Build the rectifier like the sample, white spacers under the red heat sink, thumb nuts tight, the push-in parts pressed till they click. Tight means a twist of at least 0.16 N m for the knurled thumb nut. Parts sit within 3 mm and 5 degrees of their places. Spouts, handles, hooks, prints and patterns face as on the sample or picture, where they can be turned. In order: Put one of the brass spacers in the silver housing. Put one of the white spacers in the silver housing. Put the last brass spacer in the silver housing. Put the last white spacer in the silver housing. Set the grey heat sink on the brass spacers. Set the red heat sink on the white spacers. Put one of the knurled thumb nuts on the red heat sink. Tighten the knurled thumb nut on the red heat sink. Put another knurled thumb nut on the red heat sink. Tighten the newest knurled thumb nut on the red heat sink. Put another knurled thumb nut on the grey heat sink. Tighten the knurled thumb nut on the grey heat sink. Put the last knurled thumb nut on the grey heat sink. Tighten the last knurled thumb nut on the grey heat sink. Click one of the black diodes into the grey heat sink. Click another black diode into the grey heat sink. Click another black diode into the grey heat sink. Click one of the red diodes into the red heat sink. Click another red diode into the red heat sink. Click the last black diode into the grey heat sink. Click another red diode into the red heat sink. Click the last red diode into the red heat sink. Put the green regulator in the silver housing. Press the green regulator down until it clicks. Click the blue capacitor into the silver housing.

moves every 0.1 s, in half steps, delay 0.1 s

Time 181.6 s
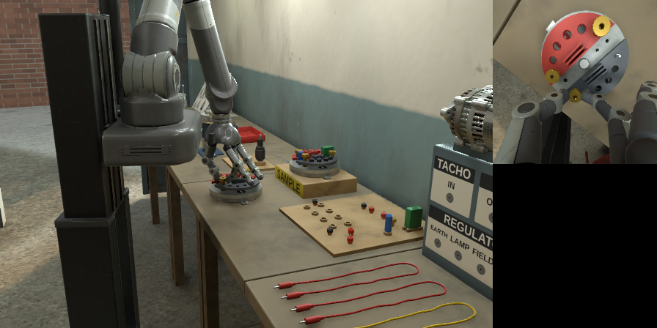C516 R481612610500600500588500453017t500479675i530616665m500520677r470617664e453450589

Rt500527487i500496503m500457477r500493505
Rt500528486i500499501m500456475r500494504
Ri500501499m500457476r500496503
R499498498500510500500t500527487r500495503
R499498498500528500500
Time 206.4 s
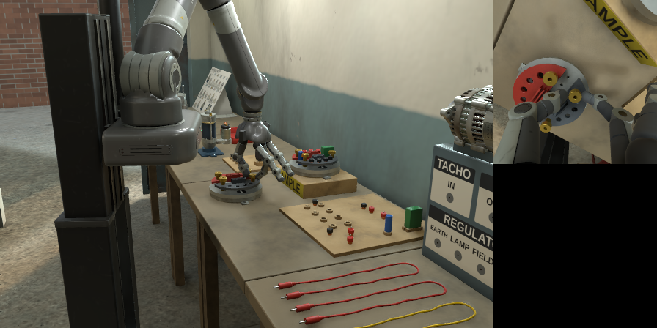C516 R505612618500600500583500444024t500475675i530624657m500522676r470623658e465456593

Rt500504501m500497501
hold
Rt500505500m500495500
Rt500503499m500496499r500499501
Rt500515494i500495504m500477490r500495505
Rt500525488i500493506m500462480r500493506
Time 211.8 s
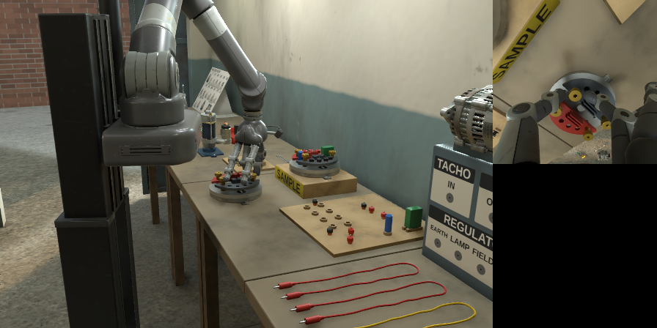C516 R505611618500600500454500411034t500471676i530623658m500528678r470623658e448463603

R499498498500436500500
R500492494500444500500r500503497
R500484487500476500500
R512486476500486500500r500504496
R532494467500478500500
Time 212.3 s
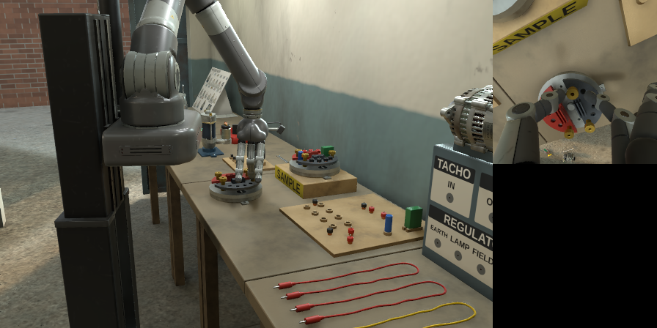C516 R505609616500600500489500401034t500470676i530624657m500528678r470622660e452459599

R531500457501470502500r500504496
R514500450501468502500
R486498460500470500500e514482477
R461500480500470500500
R459500510500468500500
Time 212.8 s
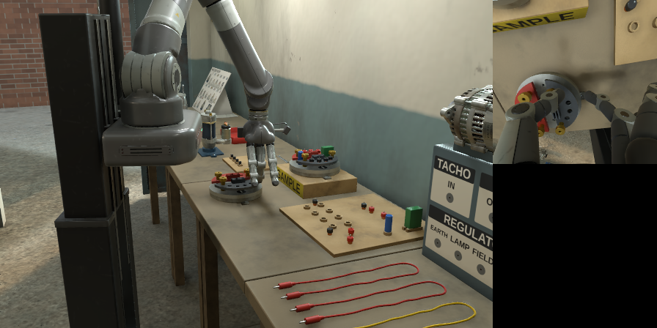C516 R507609605500600500518500402035t500470676i530624657m500528678r470622660e461454592

R473500535500470500500
R495500547498470501500
R521500548498470501500
R541500532500468500500
R552500512502468499500
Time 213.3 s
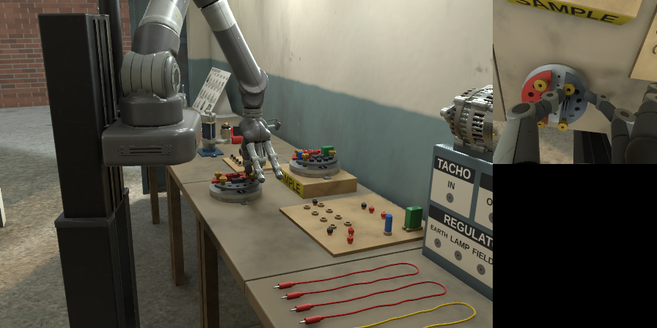C516 R506609615500600499546500411034t500471676i530624657m500528678r470622660e459455594

R548500488502470499500
R538500466500470500500
R511500461500470500500
R480500462500470500500
R459498483500468500500
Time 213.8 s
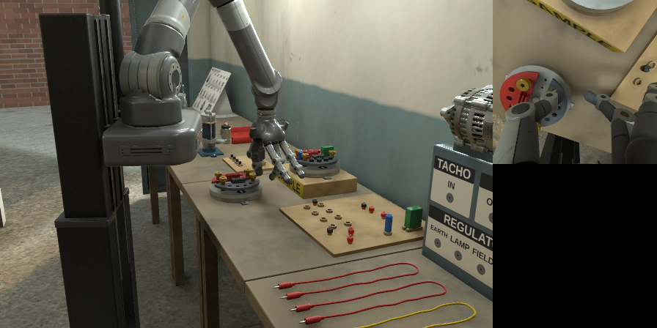C516 R514609610500600500571500429035t500470676i530624657m500528678r470622660e469454590

R455500511500468500500
R469502534498470501500
R488500552500470500500
R494500542500478500500
R488500522t500501500m500499500r500503497
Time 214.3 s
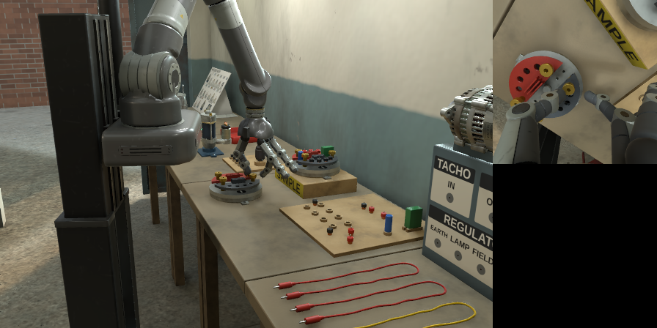C516 R506609617500600500589500455034t500471676i530624657m500528678r470622660e466453590

R486508510t500504499m500493498r500502498
R492518502t500500501m500499500r500503497
R500516500t500507498i500499500m500490497r500503498
R502506499t500500501i500500499m500502501r500504496
Rt500506498i500499500m500491498r500502498
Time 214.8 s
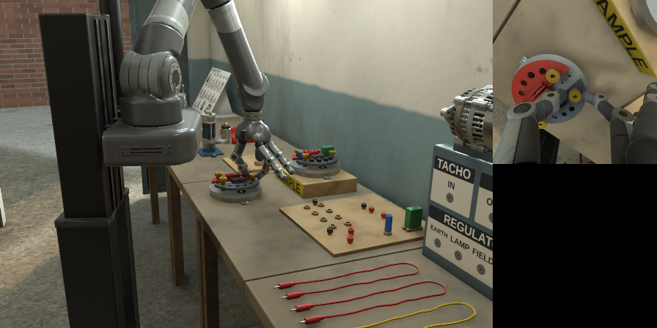C516 R505612618500600500589500455025t500474675i530623658m500522677r470622659e466455592

Rt500499501i500502499m500503502r500502498
Rt500503501m500502501
Rt500503501
hold
Rt500502499m500495499
Rt500519492i500497503m500469487r500496504
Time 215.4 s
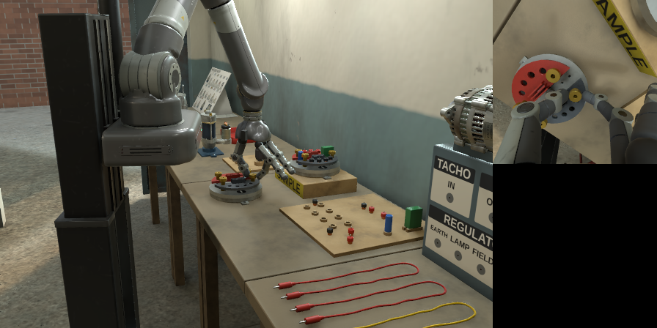C516 R505611618500600500589500455023t500477676i530625657m500523678r470624657e466455592

Rt500533482i500494506m500450470r500493506
Rt500539476i500492506m500444460r500493506
Rt500537479i500491507m500448465r500492506
Rt500536480i500491507m500449466r500492506
Rt500535481i500495503m500449467r500492506
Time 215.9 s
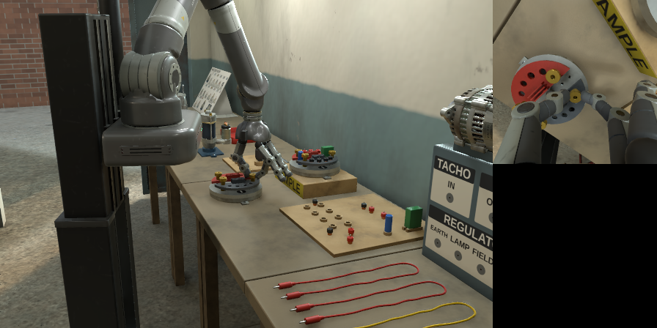C516 R505612618500600500589500455016t500480674i530612667m500519677r470616664e466455592

Ri500498501r500492505
Rt500534482m500450468r500492505
Ri500495503r500493504
R499498498500510500500i500494504r500492504
R499498498500536500500
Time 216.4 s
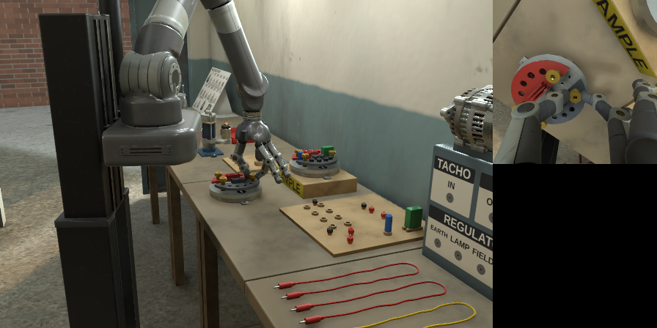C516 R505612618500600500588499452016t500480674i530605672m500519677r470603672e466455593

R499498498501558502500i500497502r500494503
R499498496501568502500i500499500r500494503
R496498495500568500500t500532483i500501499m500452469
R497498497500568500500t500531484i500500499m500453471
R499498498500570500500i500498501m500454472
